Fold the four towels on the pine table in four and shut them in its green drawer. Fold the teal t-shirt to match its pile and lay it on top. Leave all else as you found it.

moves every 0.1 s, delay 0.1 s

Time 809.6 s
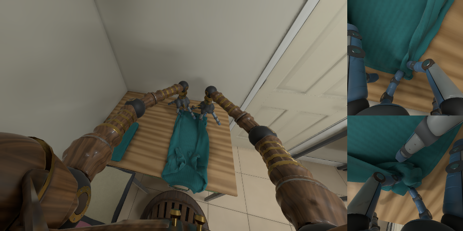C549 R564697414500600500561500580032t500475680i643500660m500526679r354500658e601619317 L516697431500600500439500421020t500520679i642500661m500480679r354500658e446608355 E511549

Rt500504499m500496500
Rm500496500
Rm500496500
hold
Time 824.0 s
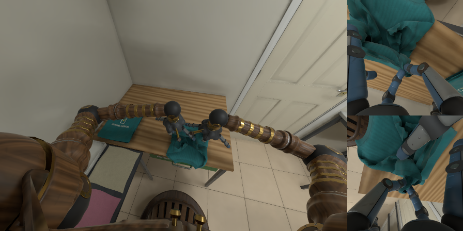C549 R550667347505596527552474582003t500492678i643500660m500514680r354500658e641613287 L499666359505596527449526418000t500509678i642500661m500489678r354500658e393610343 E511549

R497513484503500499500 L496515483503500499500
R496513484503500499500e501506493 L496515483503500500500
R496513484503500499500e501505493 L496514483503501500500
R497514484503500499500e500507492 L496514483503500499500
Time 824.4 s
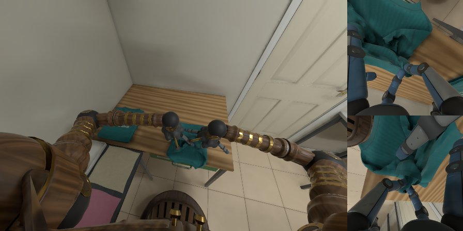C549 R549674341506595532551470580003t500492678i643500660m500514680r354500658e642616284 L498673352506595532449530420000t500509678i642500661m500489678r354500658e390615339 E511549

R497514484503500499500e500509492 L496515483503500499500
R496513484503500500500e500508493 L496515482503500500500
R496513484503500500500 L496514482503500500500
R496513483503500499500 L496514483503500499500
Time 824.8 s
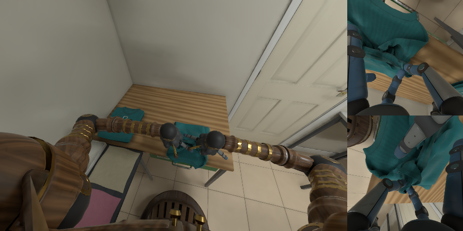C549 R547680335507593536551465579003t500492678i643500660m500514680r354500658e642620280 L496679345507593536449535421000t500509678i642500661m500489678r354500658e389619336 E511549

R496513483503500499500 L496514483503500499500
R496512484503500499500 L496514483503500499500
R497510487503500499500 L497511486503500500500
R498507490 L498507490502500500500
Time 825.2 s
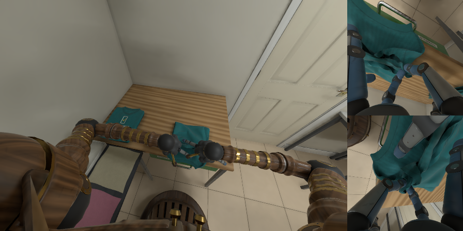C549 R546685329508591541550461577003t500492678i643500660m500514680r354500658e641623277 L495685339508591541450539423000t500509678i642500661m500489678r354500658e388623333 E511549

R499504494 L499504494
R500501498500500500500
hold
hold
hold
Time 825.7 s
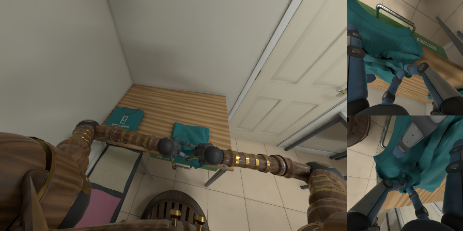C549 R546686328508591541550460577003t500492678i643500660m500514680r354500658e641624277 L494686338508591541450539423000t500509678i642500661m500489678r354500658e387623332 E511549

R500501498497500501500 L499501498497500501500e500496502
R500504497494500501500 L498504497494500501500
R500506496490500502500 L498507496490500502500
R500507495487500503500e500499502 L498509495487500502500
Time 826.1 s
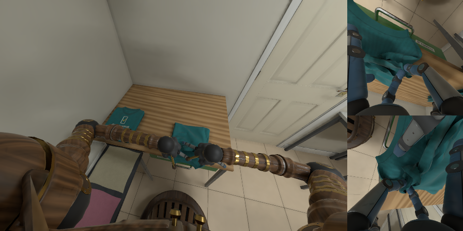C549 R546688326507594533551468580003t500492678i643500660m501514680r354500658e641624276 L494689337506594533449531420000t500509678i642500661m500489678r354500658e387623332 E511549

R501507496488500502500 L498507496489500502500
R500505497492500502500 L498505497492500502500
R500502498496500501500 L499502498495500501500
Rm499491495
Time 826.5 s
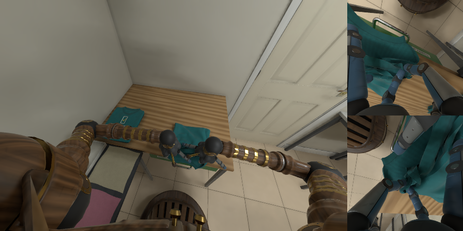C549 R546691325504598521552480583003t500492678i643500660m501514680r354500658e641624277 L493691335504598520448520417000t500509678i642500661m500489678r354500658e387624331 E511549

hold
L499500499
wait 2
R500499499498500501500t500490501m499503499 L499499499499500500500t500510501i505500496m500494500
R500499498496500501500t500482501m499510499 L499499499497500501500t500518501m500486500
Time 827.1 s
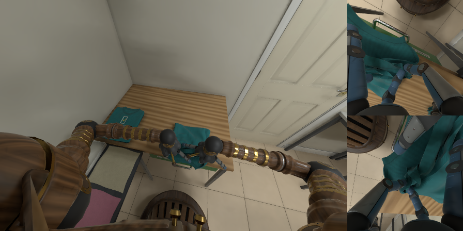C549 R546691325504598520552481583003t500491678i643500660m501514680r354500658e641624277 L493691335504598520448519416001t500509678i642500661m500489678r354500658e387624331 E511549

R499500498495500501500t500477500m499516498 L500500499495500501500t500523500m500480500
R499500499495500501500t500486500m500514500 L500500499495500501500t500513500i501500499m500486501
R500500499496500501500t500497500m500507501 L500499499496500501500t500503500m500494501
R500499499496500501500m500501502 L500500499496500501500t500497501m500500501
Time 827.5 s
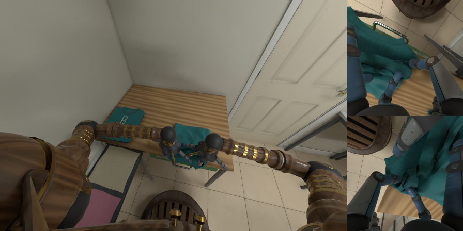C549 R546691324502599513552487585038t500470678i643500660m500528678r354500658e641624277 L493691335503599513448513415038t500530678i646500657m500472678r354500658e388624332 E511549

R500499499496500501500m500499501 L499500499495500501500
R500500499496500500500t500502500 L499499499495500501500
R500500499495500500500 L500499499496500500500m500501500
R500500499495500501500 L500500499496500500500
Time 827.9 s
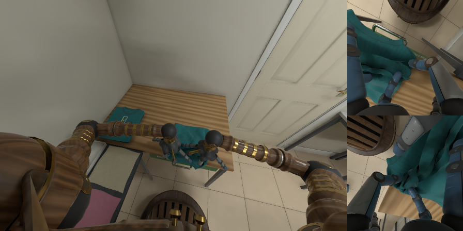C549 R546691324502600507552493585035t500473678i643500660m500527679r354500658e640624278 L493691334501600506448506415035t500527679i646500658m500473679r354500658e388624332 E511549

R500500499496500501500 L499500499496500501500e503497504
R500499499496500501500 L500500499496500501500
R500499499495500501500 L500500499495500501500
R500500499496500501500 L499500499495500501500
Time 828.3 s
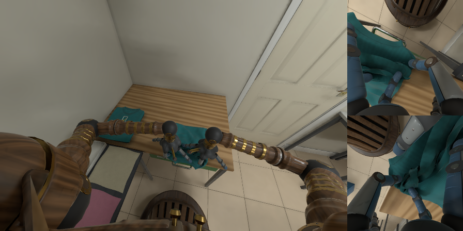C549 R546691324500600500552500586034t500474678i643500660m500527679r354500658e640624279 L493691334500600500448500415034t500527679i646500658m500473679r354500658e389623333 E511549

hold
R499500499499501500500 L500499499
hold
R500499499500500500500
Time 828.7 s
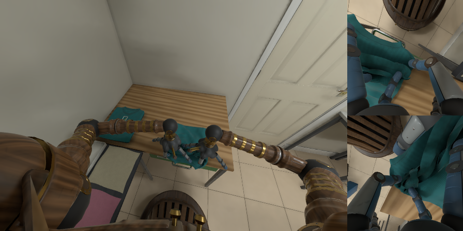C549 R546691323499600497552503585034t500474678i643500660m500527679r354500658e639624279 L493691334499600497448497415034t500527679i646500658m500473679r354500658e389623333 E511549

hold
hold
L500500499
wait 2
L500500500
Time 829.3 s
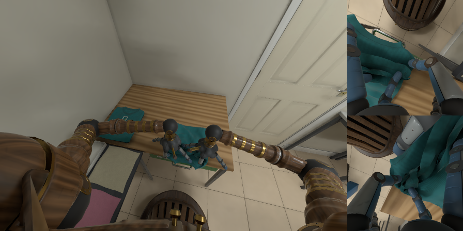C549 R546691323499600497552503585034t500474678i643500660m500527679r354500658e639624279 L493692334499600497448497415034t500527679i646500658m500473679r354500658e389623333 E511549

hold
hold
hold
R499500496 L499499496
R499500493499500500500 L498500493499500500500
